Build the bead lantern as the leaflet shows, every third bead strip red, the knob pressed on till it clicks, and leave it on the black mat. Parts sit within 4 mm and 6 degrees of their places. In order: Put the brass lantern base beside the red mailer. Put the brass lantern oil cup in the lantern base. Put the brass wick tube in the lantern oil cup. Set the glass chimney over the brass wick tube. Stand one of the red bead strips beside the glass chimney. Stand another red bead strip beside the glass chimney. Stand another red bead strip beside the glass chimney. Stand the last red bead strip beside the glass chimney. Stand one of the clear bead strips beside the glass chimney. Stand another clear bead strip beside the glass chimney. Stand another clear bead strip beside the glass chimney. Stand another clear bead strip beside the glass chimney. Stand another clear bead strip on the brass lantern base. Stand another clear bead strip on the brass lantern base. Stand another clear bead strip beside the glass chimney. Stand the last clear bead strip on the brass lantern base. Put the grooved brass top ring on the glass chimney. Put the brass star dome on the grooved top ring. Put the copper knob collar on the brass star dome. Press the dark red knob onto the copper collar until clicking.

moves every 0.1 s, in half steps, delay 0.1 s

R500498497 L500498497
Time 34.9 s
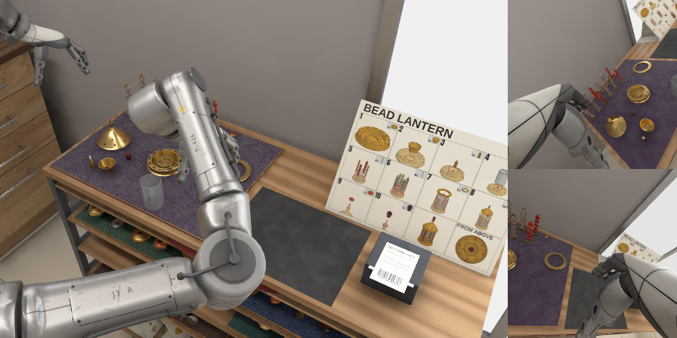C541 R475676454500600500579500561104t509490633i525612635m507613635r489613631e492648361 L377665525500600500421500438104t509510633i525388635m506387635r489387631e284663501

B502497503
B508489511
B516479523
B524469535
L506496495 B530460544
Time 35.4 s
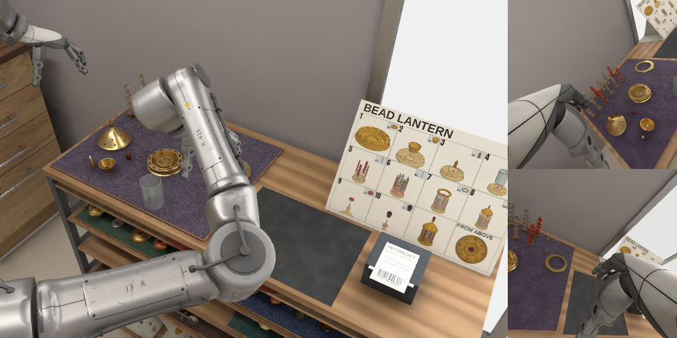C541 R477676457500600500576500565104t509490633i525612635m507613635r489613631e497648364 L376665525500600499424500435104t509510633i525388635m506387635r489387631e285663497

B536453551
B539449556
B541447559
B541447559
B539450556
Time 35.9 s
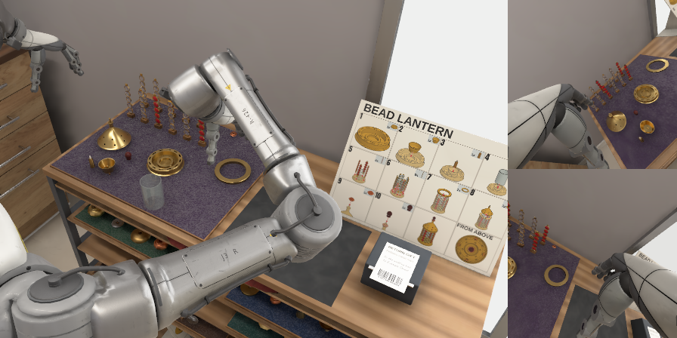C541 R488676473500600500562500578104t509490633i525612635m507613635r489613631e523648385 L376665520500600500438500422104t509510633i525388635m506387635r489387631e290663477

B535455550
B529463542
B522471532
B513482520
B506492509
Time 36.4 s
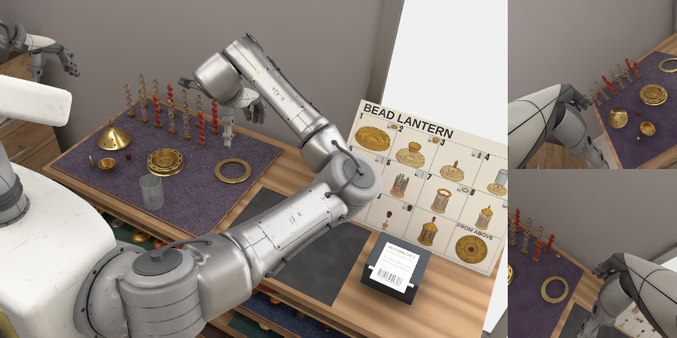C541 R493677488500600500550500587104t509490633i525612635m507613635r489613631e542648408 L376665517500600499450500413104t509510633i525388635m506387635r489387631e297663460

hold
hold
hold
hold
hold
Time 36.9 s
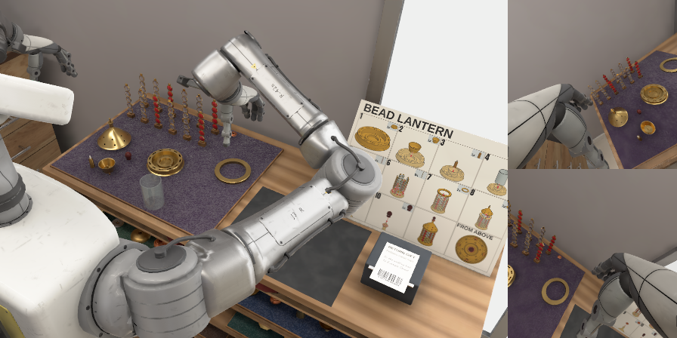C541 R492676488500600500549500587104t509490633i525612635m507613635r489613631e544648410 L375665517500600499451500413104t509510633i525388635m506387635r489387631e298663458

hold
hold
R503498495 L503500497
R515494480 L520512496
R532490464 L540530495500502500500
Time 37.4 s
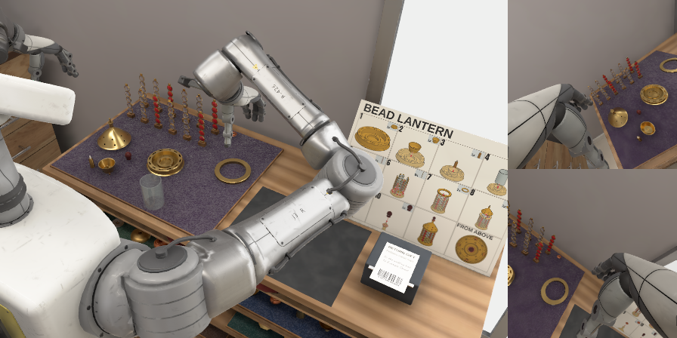C541 R493676488500600500549500587104t509490633i525612635m507613635r489613631e544648410 L375665517500600499451500413104t509510633i525388635m506387635r489387631e298663459

R555484442 L568552495
R570482424e558498426 L589570494502504499500
R577480415e558498415 L603582493502504499500
R579478413e556496408 L608586494e573564541
R579476413e552492403 L608586494502504499500e582574538
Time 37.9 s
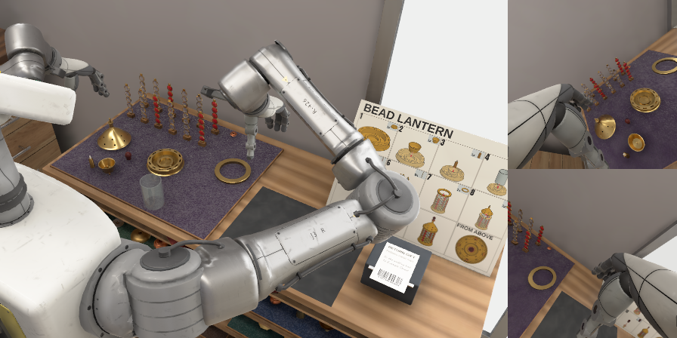C541 R508672472500600501549499587104t509490633i525612635m507613635r489613631e556647395 L395682516500600499449499414104t509510633i525388635m506387635r489387631e306669465

R579478413 L608586494
R579476413 L608586494501504497500
R579478413 L607586492501504497500
R579478413 L605586493502504499500
R579478413 L599582495502504499500
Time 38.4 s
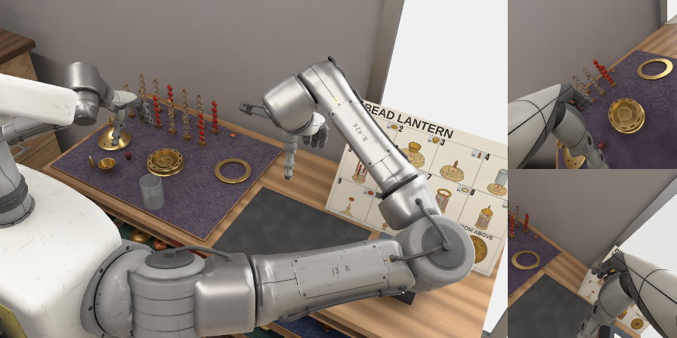C541 R528667450500600500549500587104t509490633i525612635m507613635r489613631e568644367 L422704516500600499446499416104t509510633i525388635m506387635r489387631e327687472

R577478414e514478375 L583568496
R577478416e504478377 L560550497
R577476414 L539532498501502497500
R577476414 L524520496
R575478414 L509512497
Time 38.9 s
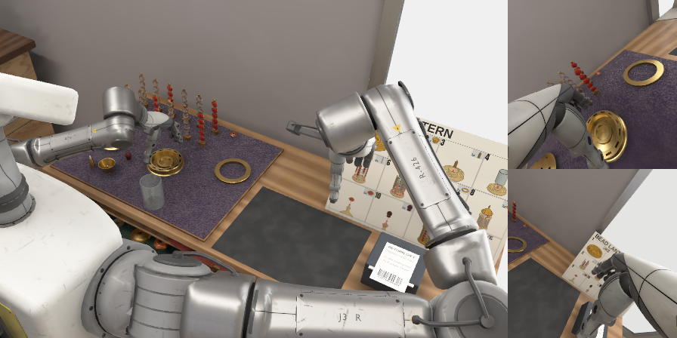C541 R549662429500600500549500587104t509490633i525612635m507613635r489613631e570636333 L440718515500600500444500417104t509510633i525388635m506387635r489387631e343696473

R574480417
R566482426
R553484438498500501500e428362414
R547484444e407330442
R555480438e403352454
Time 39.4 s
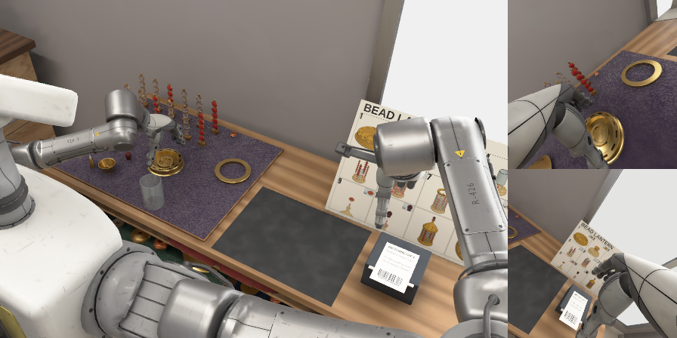C541 R566658410500600499548501587104t509490633i525612635m506613635r489613631e558612303 L441719515500600500444500417104t509510633i525388635m506387635r489387631e344698473

R565480428e422408461
R557482435e460476461
R536490457502502499500e494520470
R521496474e515546476
R515496480e523556482
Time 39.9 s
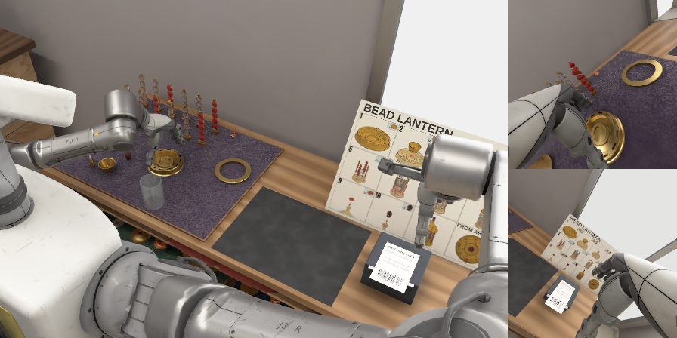C541 R578654397500600501549499587104t509490633i525612635m506613635r489613631e542593293 L441719515500600500444500417104t509510633i525388635m506387635r489387631e344698473

R505496490498500501500e522544491
R499498496 L497498499
hold
hold
hold
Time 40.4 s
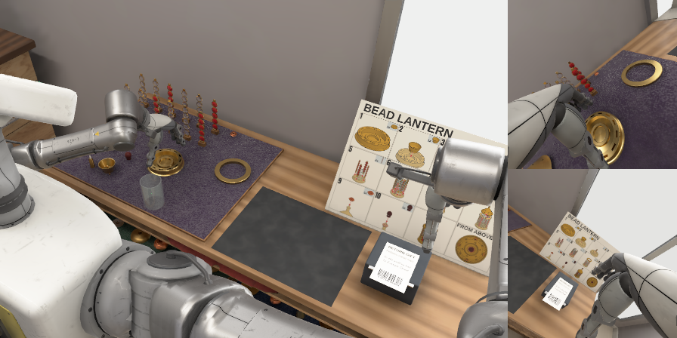C541 R580653395500600500549500587104t509490633i525612635m506613635r489613631e545600289 L441719515500600500444500417104t509510633i525388635m506387635r489387631e345698473

hold
R496496499
R495494497 L496496499
hold
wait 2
L496516499500496500500
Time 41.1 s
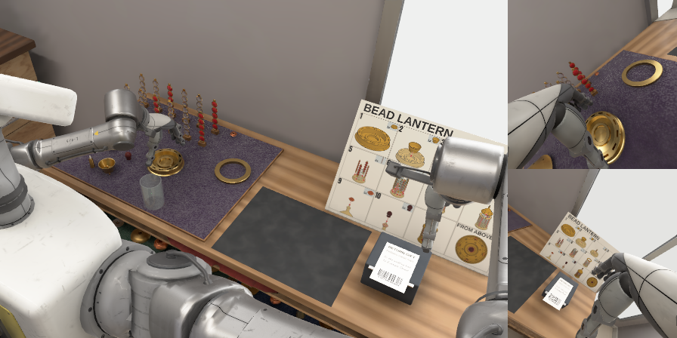C541 R580653395500600500549500587104t509490633i525612635m506613635r489613631e544600289 L440719515500600500444500417104t509510633i525388635m506387635r489387631e344698473

L494532500501494502500
L494538500501494502500
L496530501
L497518499
L497506499
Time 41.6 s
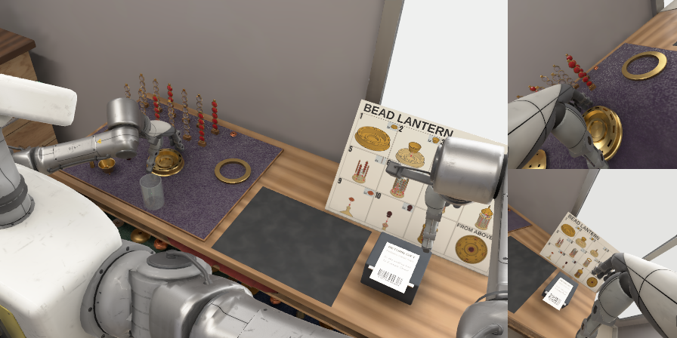C541 R580653395500600500549500587104t509490633i525612635m506613635r489613631e544600289 L440725515499600500447500415104t509510633i525388635m506387635r489387631e344701470

hold
hold
Lt500497501i500503501m500503500r500504500
Lt501495501i500505501m500505500r500505500
Lm500505500r500505500
Lt501496500i500503500m500505500r500505500
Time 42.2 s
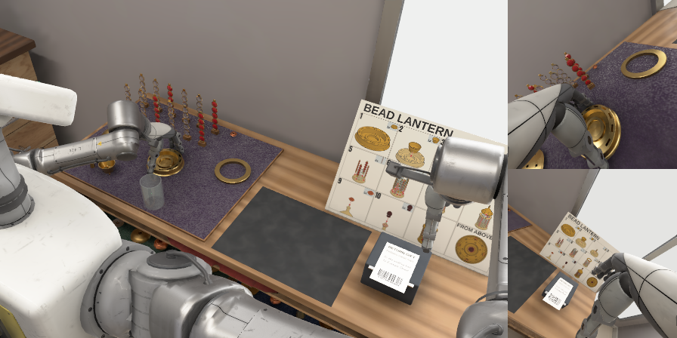C541 R580653395500600500549500587104t509490633i525612635m506613635r489613631e544600289 L440726515499600500447500415099t509506634i525392636m506391635r489391631e344701470

Lt501497500i500498500m500500501r500505500
Lt500492502i500504501m500503501
Lt500482503i499510502m500506501
Lt500473502i499516502m500510500
Lt500473502i499513502
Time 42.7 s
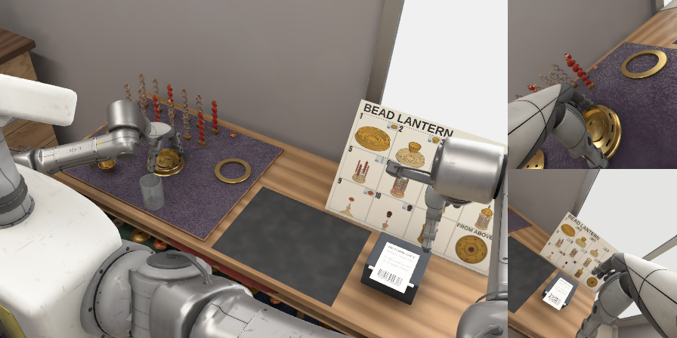C541 R580653395500600500549500587104t509490633i525612635m506613635r489613631e544600289 L440726515499600500447500415095t510504635i525393637m506392636r489396631e344701470

Lt500473502
Lt500473502i499512502
Lt500473502i499512502
L497498499t500473502i499512502
L497492499t500473502
L499480498t500473502i499512502
L501462496t500473502
L523456480t500473501i498511501
L556472454t500479500i499506500
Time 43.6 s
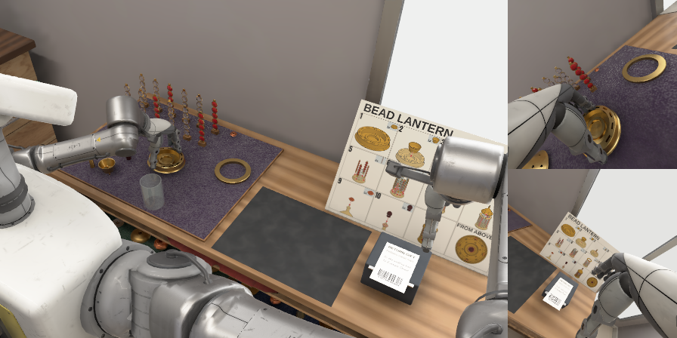C541 R580653395500600500549500587104t509490633i525612635m506613635r489613631e544600289 L440721515500600501447500415069t512487637i524406639m506399636r489396631e345700471

L586488434t498493498i500501498m500502500r500502500
L598494421t496524498i501479496
L575496440t497522498i501482496m500504500r500505500e577512502
L534498470t498514498i501490497m500505500r500505500
Lt499504499i500500499r500505500
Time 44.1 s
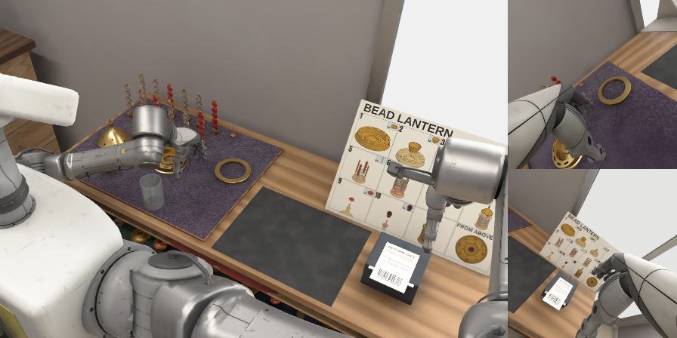C541 R580653395500600500549500587104t509490633i525612635m506613635r489613631e544600289 L460719500499600501447500415082t511496635i525393636m506403636r489400631e364703473

Lt500499499i500503499m500505499r500505500
L498498501t500497500i500504500m500505500r500505500
Lt500498500m500505500r500505500
L499498498t501496500i500505500m500505500r500505500
Li500504500m500505500r500505500
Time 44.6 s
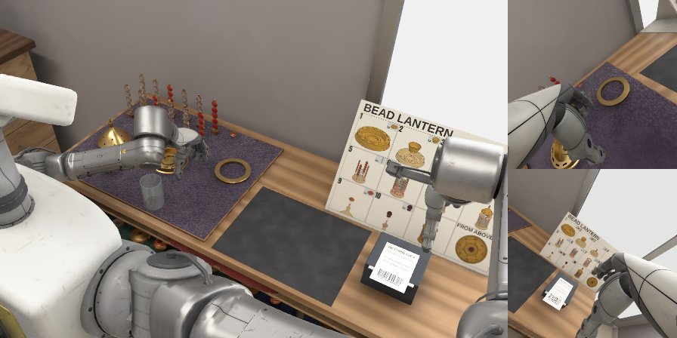C541 R580653395500600500549500587104t509490633i525612635m506613635r489613631e544600289 L460719500499600500447500415073t511494634i525399636m506411636r489408631e365703473

L496498499i500504500m500505500r500505500
Lt501496500i500504500m500505500r500505500
Lt501496500i500504500m500505500r500505500
Lt501496500i500504500m500505500r500505500
Lt501496500i500504500m500505500r500505500
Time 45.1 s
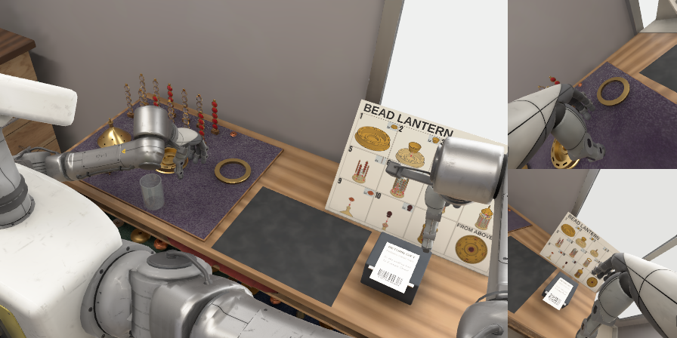C541 R580653395500600500549500587104t509490633i525612635m506613635r489613631e544600289 L460719500499600500447500415060t512488634i525406636m506419635r489416631e365703473

Lt501495500i500504500m500505500r500505500
Li500504500m500505500r500505500
Lt501496500i500505500m500505500r500505500
Lt501496500i500505500m500505500r500505500
Lt501495500i500505500m500505500r500505500
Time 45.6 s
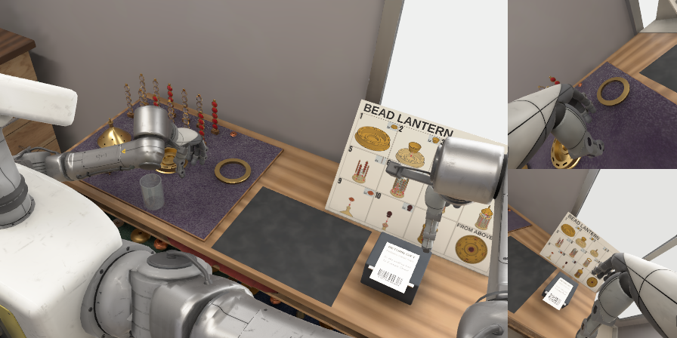C541 R580653395500600500549500587104t509490633i525612635m506613635r489613631e544600289 L460719500499600500447500415047t513482634i525412636m506427635r489424631e365703473

Lt501495500i500505500m500505500r500505500
Lt501496500i500505500m500505500r500505500
Lt501496500i500505500m500505500r500505500
Lt501496500i500505500m500505500r500505500
Lt501496500i500506500m500505500r500505500
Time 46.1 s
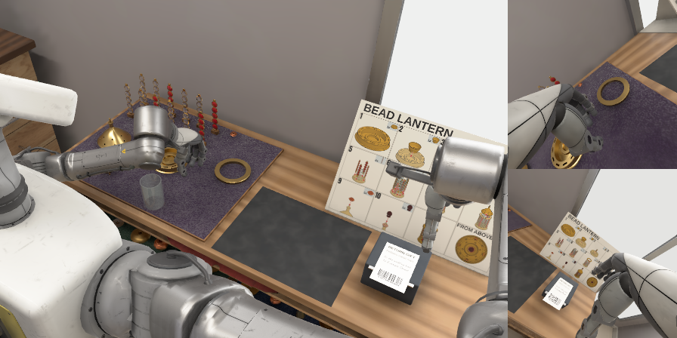C541 R580653395500600500549500587104t509490633i525612635m506613635r489613631e544600289 L460719500499600500447500415032t514476634i525420636m506435636r489432631e365703473

Lt501496500i500506500m500505500r500505500
Lt501496500i500506500m500506500r500505500
Lt501496500i500506500m500506500r500505500
Lt501496501i500506500r500505500
Lt501495501i500506500r500505500
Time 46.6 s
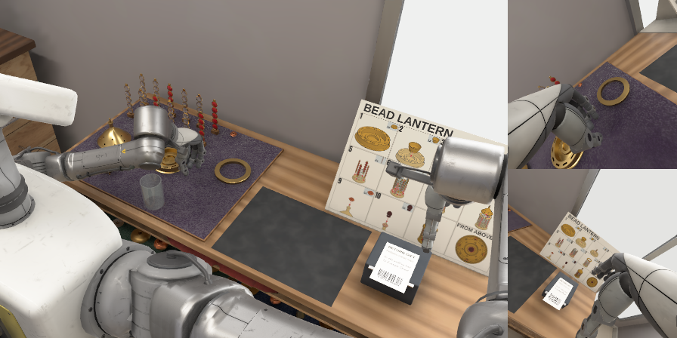C541 R580653395500600500549500587104t509490633i525612635m506613635r489613631e544600289 L460719500499600500447500415017t515470634i525430636m506443636r489439631e365703473

Lt501495500i500506500r500505500
Lt501493500i500506500m500501500
Lt501493500i500506500
Lt501494500i500506500
Lt500502500i500497500m500492500r500490500
